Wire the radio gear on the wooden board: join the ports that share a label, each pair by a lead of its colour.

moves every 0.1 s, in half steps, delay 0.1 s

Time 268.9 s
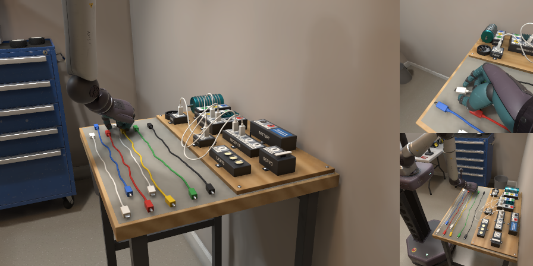C520 R437584518469580552586500551012t516527624i517565626m506543570r491540561l479540555e440459462

R500482492498500498500t499508499i500492498m500500502
R503464486496500496500t500515497i501486496m500500498r500501500l501501499
R507456478t502519495i503483495r500500497l501501497
R510458471496500496500t501511497i501490497m500500497r500500497
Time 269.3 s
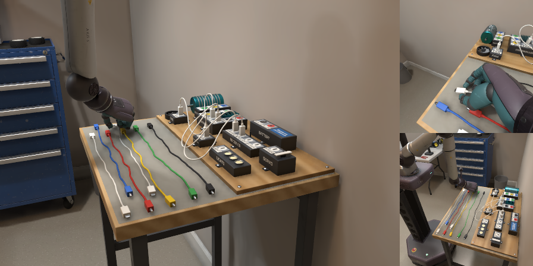C520 R437582517470580551586500551003t515533623i516559624m506543573r490540565l479539559e439456461

R509472475t501509498i501492498m500500497r500500497l500500498
Rt500506498i500495498m500500497r500500497l500500498
Rt500503499i500497499m500500497l500500498
Rt500501500i500499500m500500497r500501497l500501498
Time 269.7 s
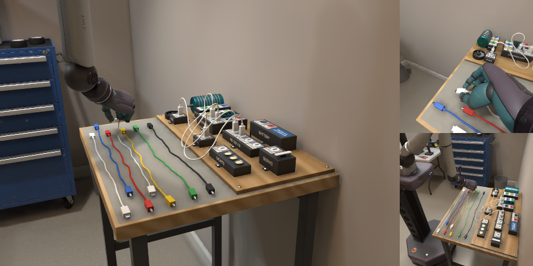C520 R439576513471582550586499551002t515534623i516559624m507544569r490541560l479540555e436450458

Rt501500500i500499500r500501498l500501498
Rt500501500r500501500l500501499
R502502500500494502500t501505499i501495499m500500501r500500502l501500501
R508510505500482502500t501510497i502491497m500501500r500501501l501500500
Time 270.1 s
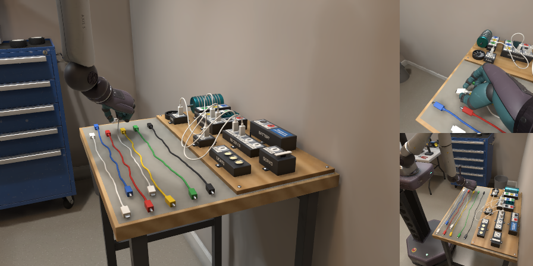C520 R439576513471582550586499551004t515533624i516560625m507544566r490541558l478541553e436450458

R516516507500470502500t501511497i502490497m500501499r500501499l500500499
R521518509500462500500i501491497m500501498r500501498
R517520509500466500500t500508498m500501497r499501498l500501498
R507524510t500507498i500493498r499501498
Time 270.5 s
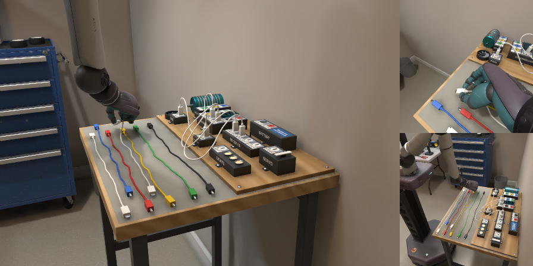C520 R441579515463582544576500564002t515535624i516559625m507545565r490542558l478541552e441454452

R498522508t500505499i500494499
R496516506t501504499i501496499
R498510502t500503499i500497499m500499502r500499501l500499501
R498510500t500502499i500499499m500499503r500499502l501499502
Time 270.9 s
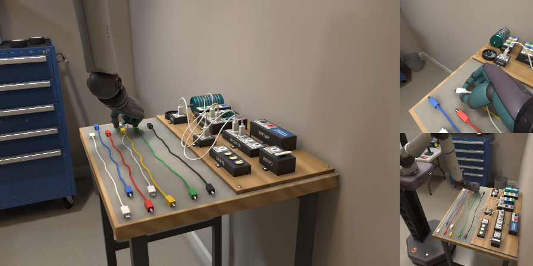C520 R441582516460582542572500569003t515534624i516559625m507545563r490543556l478542551e443457452

R498510498t500501500m500499504r500499503l501499503
Ri500499500m500499504r500499503l501499503
Rt501504499i501496499
Rt501508497i502491497m499500500l501500500
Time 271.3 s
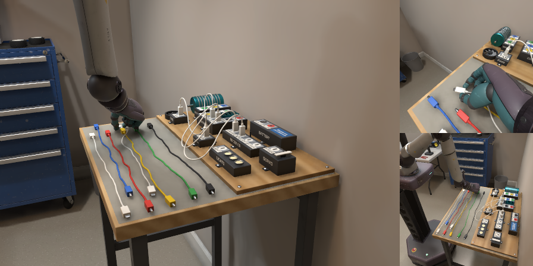C520 R441584516460582542572500569004t515533624i516560625m507544567r490542560l479540554e444458453

Rt501515495i503484494m500501498r500501498l500501499
Rt501520493i503480492m500500497l500501498
Rm500500497r500501497l500500498
Rl500501498
